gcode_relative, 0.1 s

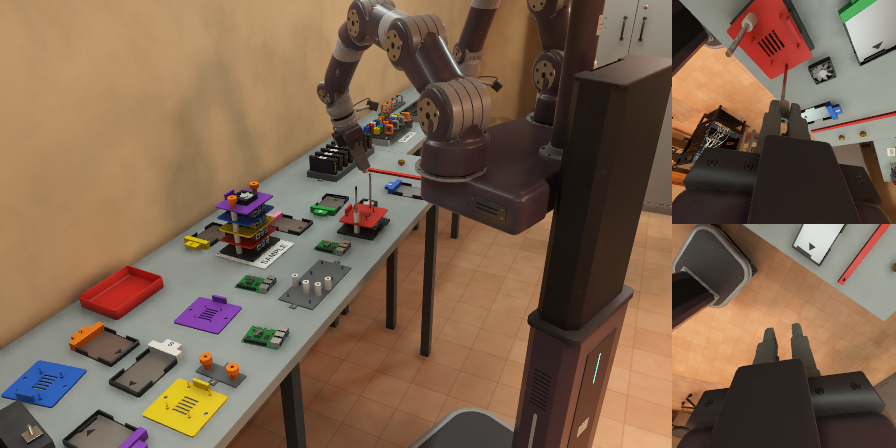R 391 -294 1067, 0 0 -100, 87 -50 0, 21. L 498 -5 1027, -14 -31 -94, 91 -40 -1, 13. Base. Camera -529 978 1604, 67 -57 -47, -66 -75 -4

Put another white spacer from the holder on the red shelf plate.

T2 G91 G1 X-3.5 Y-6.4 Z-0.9 A0.0 B0.0 C0.0 S0.0
